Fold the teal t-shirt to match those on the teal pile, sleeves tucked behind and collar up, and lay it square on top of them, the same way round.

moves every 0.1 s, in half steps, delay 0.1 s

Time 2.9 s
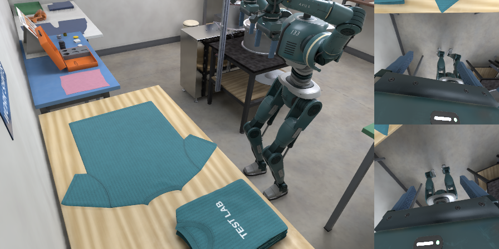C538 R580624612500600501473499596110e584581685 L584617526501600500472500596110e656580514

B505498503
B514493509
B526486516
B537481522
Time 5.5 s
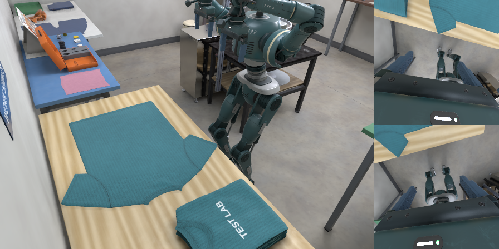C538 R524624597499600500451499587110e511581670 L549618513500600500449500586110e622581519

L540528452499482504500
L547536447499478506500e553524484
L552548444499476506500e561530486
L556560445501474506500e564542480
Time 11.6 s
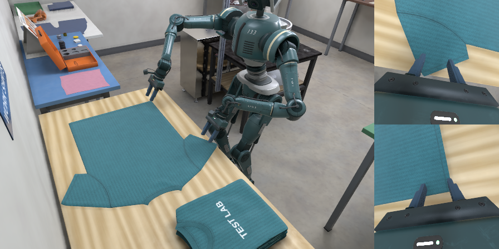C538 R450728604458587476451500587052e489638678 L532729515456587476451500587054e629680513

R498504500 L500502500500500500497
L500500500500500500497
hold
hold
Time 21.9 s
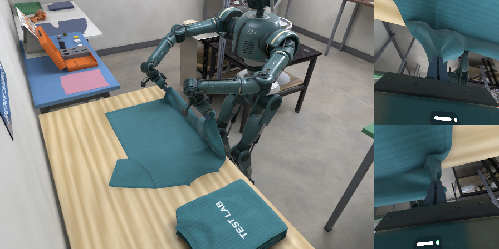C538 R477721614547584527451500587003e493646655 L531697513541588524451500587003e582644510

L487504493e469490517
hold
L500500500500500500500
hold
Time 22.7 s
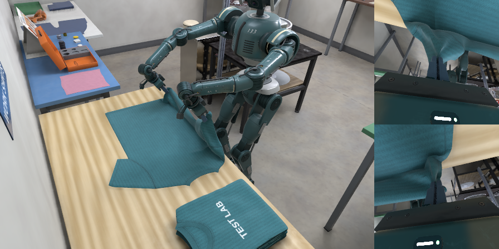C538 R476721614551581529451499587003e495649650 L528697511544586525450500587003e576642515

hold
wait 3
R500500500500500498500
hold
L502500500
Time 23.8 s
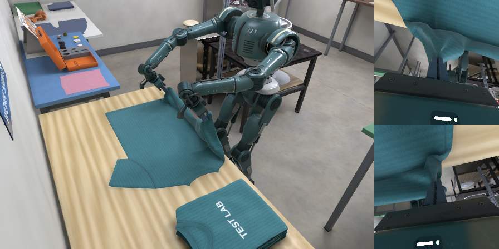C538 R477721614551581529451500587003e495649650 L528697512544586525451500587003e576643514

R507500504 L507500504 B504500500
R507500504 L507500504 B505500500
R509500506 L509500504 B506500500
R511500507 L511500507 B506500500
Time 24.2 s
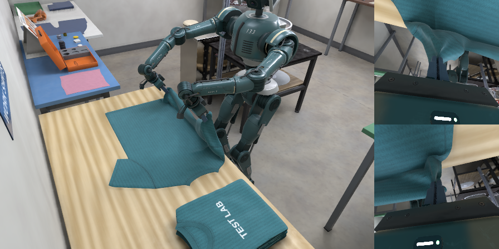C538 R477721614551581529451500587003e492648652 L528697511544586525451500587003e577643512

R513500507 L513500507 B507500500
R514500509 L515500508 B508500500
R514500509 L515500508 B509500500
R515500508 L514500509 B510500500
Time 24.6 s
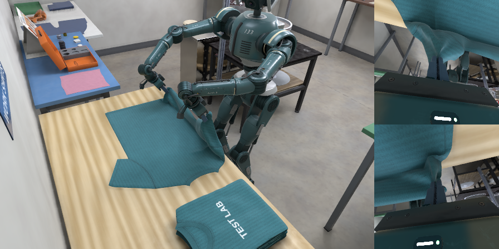C538 R477721614551581529451500587003e488647654 L528697511544586525451500587003e577643508

R517500508 L518500510 B510500500
R518500510 L520500511 B511500500
R520498513 L520500511 B511500500
R520498513 L520498511 B512500500
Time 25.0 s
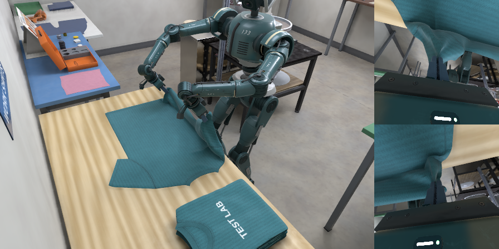C538 R477721614551581529451500587003e483646656 L528697511544586525451500587003e578644503

R520500513 L522500511 B513500500
R522500513 L522500513 B514500500
R524500512 L522500513 B514500500
R525500514 L523500514 B514500500
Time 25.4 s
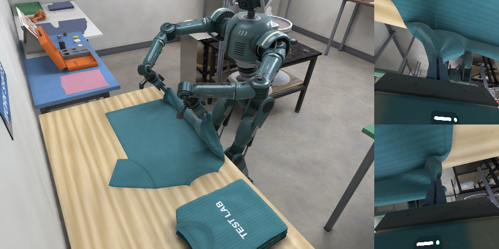C538 R476721614551581529451500587003e477644659 L528697511545586525451500587003e578644498

R525500514 L525500514 B515500500
R525500514 L525500514e523494489 B515500500
R525500514e497490520 L525500514 B516500500
R527500517 L527500515 B516500500
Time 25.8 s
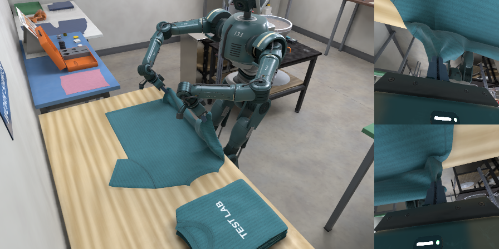C538 R476721614551581529451500587003e471644661 L527697511545586525451500587003e577644493

R527498515 L529498515 B516500500
R527500517 L529500515 B516501500
R527500517 L529500517 B517501500
R527500517 L527500515 B517500500
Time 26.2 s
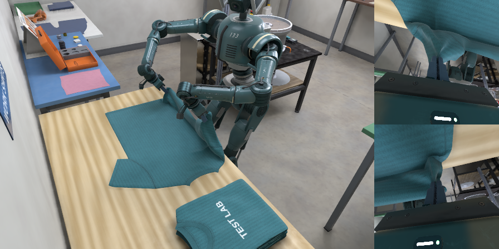C538 R476721613551581529451500587003e465642662 L528697511544586525450500587003e577644487

R529500517500498500500 L529500515 B518499500
R529500517 L529500517 B517500500
R529500517 L529500517 B517500500
R529500515 L529500517 B517500500
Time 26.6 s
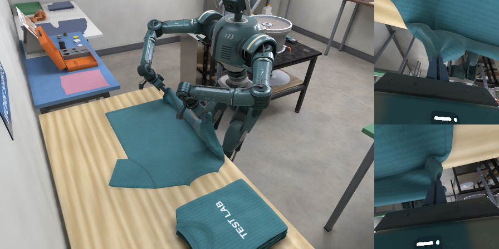C538 R476721613551581529450500587003e459641663 L527697511545586525451500587003e576644482

R529500517 L531500518 B518500500
R528500519 L529500517 B518500500
R529500517 L529500515 B518500500
R529500515 L529500515 B517500500
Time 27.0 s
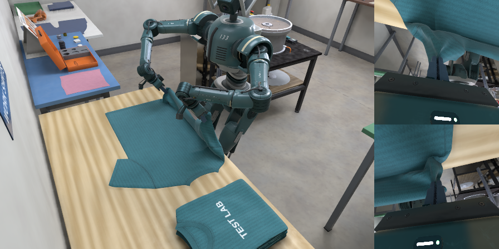C538 R476721613551581529450500587003e452641663 L527697511545586525451500587003e574644478

R529500517e501492513 L529500517 B517500500
R529500517 L529500517 B517500499
R527500517 L527500515 B517500499
R529500517 L529500515 B517500500
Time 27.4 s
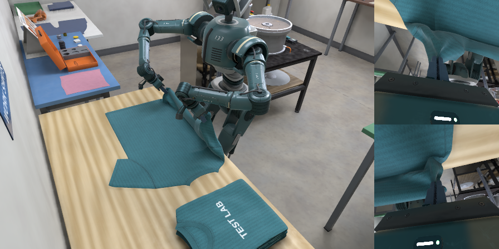C538 R475721613551581529451500587003e446640663 L527697511545586525451500587003e573644473

R527500515 L529500517 B517500501
R527500515 L527500515 B516500500
R525500516 L525500514 B515500500
R527500517 L525500514 B515500500
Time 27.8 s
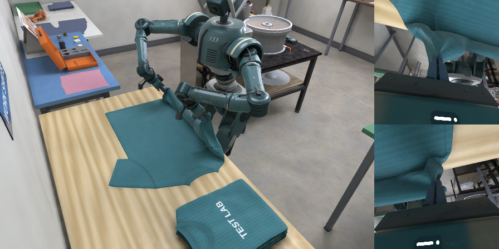C538 R475721613551581529451500587003e441640663 L526697511545586525451500587003e571644470

R525500514 L525500514 B515500500
R523500514 L523500514 B515500500
R523500514 L523500514 B514500500
R523500514 L523500514 B514500500
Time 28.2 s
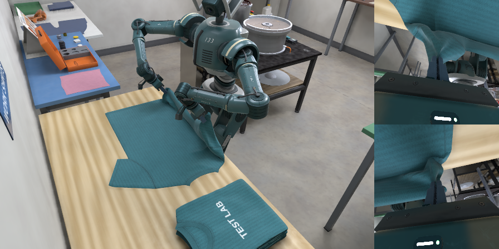C538 R475721613551581529451500587003e436641662 L526697511545586525451500587003e570644466

R522500513 L524500512 B513500500
R520500511 L520500511 B512500500
R520500511 L518500510 B512500500
R518500510e500494500 L518500510 B511500500
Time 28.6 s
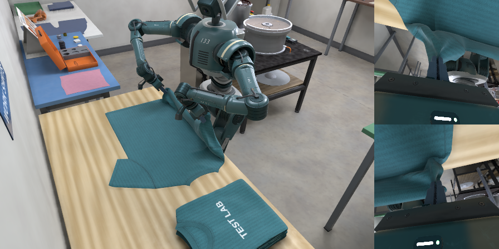C538 R475721613552581529451500587003e431641662 L526697511545586526451500587003e569644464

R516500510e500494502 L518500510e512492501 B511500500
R516500510500500502500 L516500510e513490499 B510500500
R516500510 L516500510 B509501500
R513500507 L515500508 B508500500
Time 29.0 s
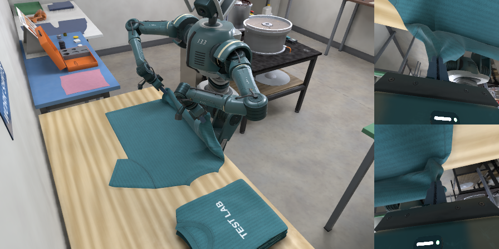C538 R475721613551581529451500587003e428640660 L526697510545586526450500587003e567642461

R513500507 L513500505 B508500500
R511500507 L511500507 B507500500
R511500507 L509500506 B506500500
R511500507 L509500504 B505500500
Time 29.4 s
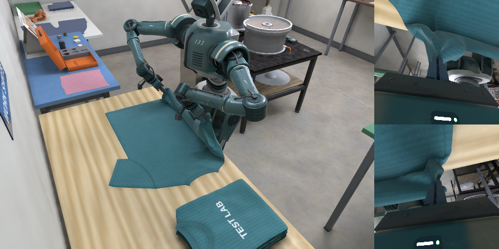C538 R474721612551581529451500587003e425641659 L526697510545586526451500587003e566642460

R507500506 L507500504 B504500500
R505500503 L505500503 B504500500
R506500501 L505500503 B503500500
B502500500
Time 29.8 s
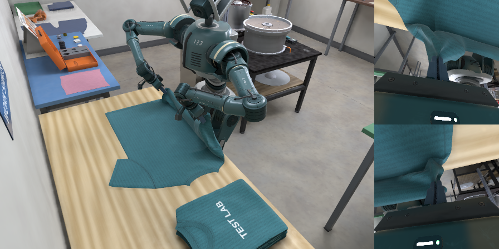C538 R475721613551581529451500587003e424641659 L526697510545586526450500587003e566642459

R501500502 L504498501
hold
L500500500
hold
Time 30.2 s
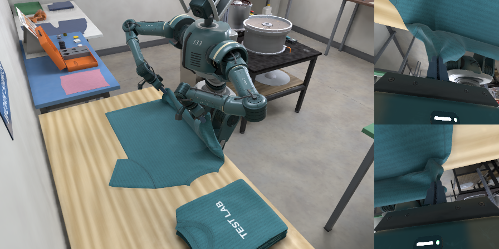C538 R475721613551581529451500587003e423641659 L526697510545586526451500587003e566642459

hold
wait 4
R498502500503500497500 L493504496500500498500
R497504497503500495500 L485508492503500495500
R493504496504500493500 L480510489504502493500
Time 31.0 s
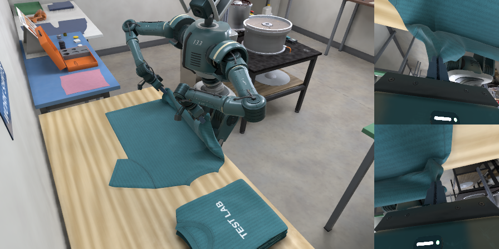C538 R474721613552580530451500587003e423641659 L525698510546585526450500587003e565642459

R493504496504500493500 L477512486504502493500
R495506497504500491500 L475516486504500493500
R495508497507500489500 L475518486504500491500
R493508494507500489500 L473522485506500491500
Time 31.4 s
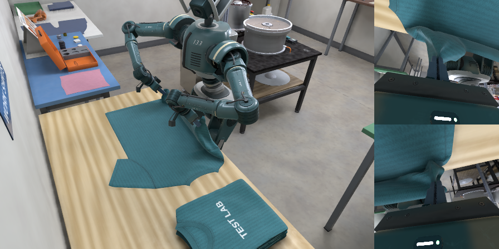C538 R473722612557575532451500587003e423643657 L520701507551581529451500587003e559645458

R491508494507500489500 L473524485507500489500
R493510496507500489500 L473528483507500489500
R493512496507500489500 L473530483507500489500
R493512496507500487500 L475532486507500489500
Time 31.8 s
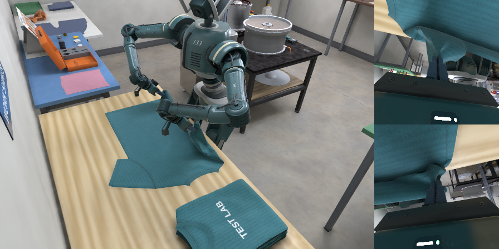C538 R471724611563569536451500587003e422646653 L514707503557575533451500587003e551648459

R493510496507500487500 L477534486505500489500
R495510497507500487500 L478536487505500489500
R497512497505500487500 L478538489507500487500
R497512497505500487500 L482538490507500487500
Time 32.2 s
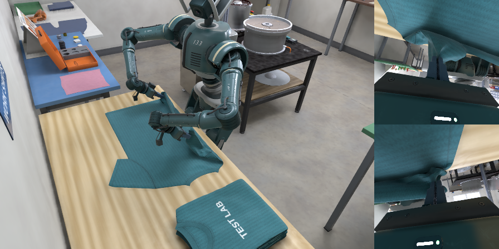C538 R470727610570560539451500587003e422650649 L509714500564568536450500587003e543653460

R495510497507500489500 L483538492507500489500
R495508497507498489500 L485538492506502491500
R495510497507500489500 L487534493505502489500e461518516
R495510497507500489500 L489534493505500489500e462510514
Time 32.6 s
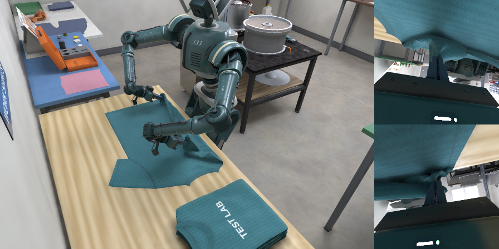C538 R469729609574552542451500587003e422654646 L506722498570560539451500587003e535659464

R496508499507500489500 L489532493504500491500e464506514
R496506499504500491500 L493530494504500493500e470510514
R496506499504500493500 L495526497504500493500
R498508500503500495500 L496524499503500495500
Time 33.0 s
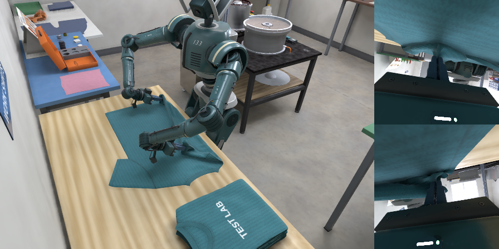C538 R468731609578544544451500587003e423657642 L504729497574553541451500587003e528661467

R499506498503500495500 L496520499503500495500
L498512500
L500504500
hold
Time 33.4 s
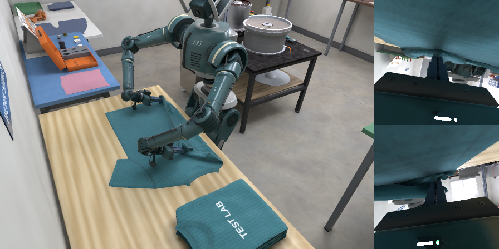C538 R467732609580541545451500587003e423659640 L503732497575550543451500587003e524664469

hold
hold
R497500503500500498513 L500500500502500500513
R497500505500500498527 L500500500502500500527
R496500507 L500500500500500500500
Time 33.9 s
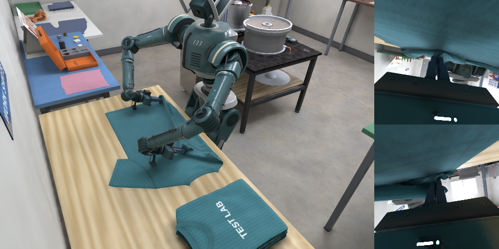C538 R467732609580541545451500587003e423659641 L503732497575550543451500587010e525664469

R496500509500498500531 L500500500500500500525
R494500507e498492500 L498500500
R493500504500500500521 L497500497500500500515
R491500504 L495500497
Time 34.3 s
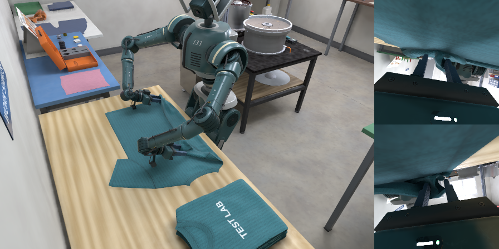C538 R466732611580540545450500587040e423659641 L503732497575550543451500587044e524664469

R489500504500500502500 L493500496
R482500496499500506500 L485498492497500503500
R476498488495500511500 L478498489494500509500
R469496482492500515500 L473496483492500515500
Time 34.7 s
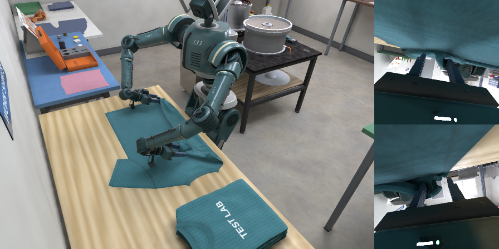C538 R464732611579542545451500587052e423658641 L501732496575551542451500587052e523664470

R463494481490500516500 L467494482490500516500
R460492478490500518500 L464492479490500518500
R456490475489500520500 L460490478489500520500
R453486474487500522500 L458486476489500522500
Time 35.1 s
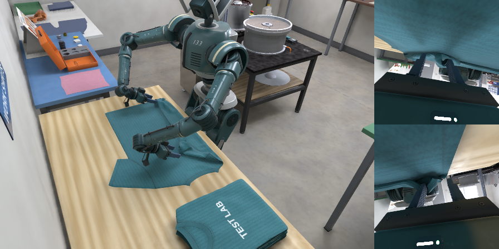C538 R456730607573554542451500587052e422654642 L494731492568562539451500587052e522661469

R451482474487500522500e493466503 L456482475487500522500
R453480474487500522500e494466501 L456480475487500522500
R453480474486500523500e495468503 L458478478489500522500
R454478477488500524500 L460474478489500522500
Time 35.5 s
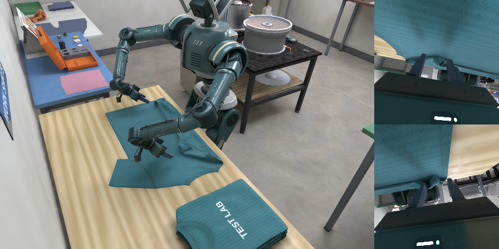C538 R446727601563569536451500587052e420647643 L485728487557575532451500587052e522657467

R458476478489500522500 L464474479489500522500
R462476479490500518500 L468474480489500520500
R465476482490500516500 L469474482490500518500
R471478485492500515500 L475478486491500514500
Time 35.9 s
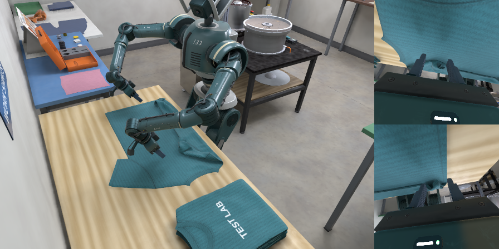C538 R436722596551581529451500587052e420641645 L477722482544586525451500587052e524652465

R476482488493500513500 L480482489493500511500e503478495
R487490493 L489490493e499486498
L497496497500500502500
R500500500500500500500
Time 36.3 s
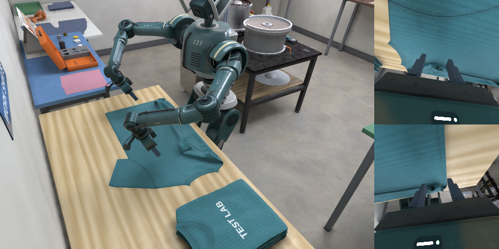C538 R431718594544587525450500587052e420638646 L473718480537591521451500587052e524648465

hold
R502500500 L503502503
R511504505497500503500 L514504509498500501500
R520506511496500507496 L529506517497500505497
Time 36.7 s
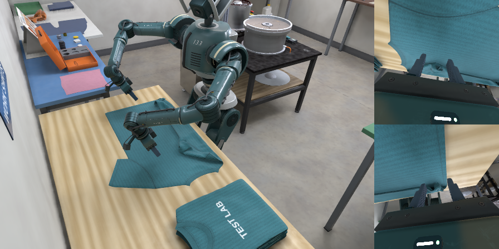C538 R431718594544587525450500587052e420638646 L473718480537591521451500587052e525648464

R529506515496500509500 L542506524496500509500
R535508516496500509500 L548506530496500509500
R541510520493500511500e506490528 L553508535496500509500
R542512522493500511495 L559510536493500511496
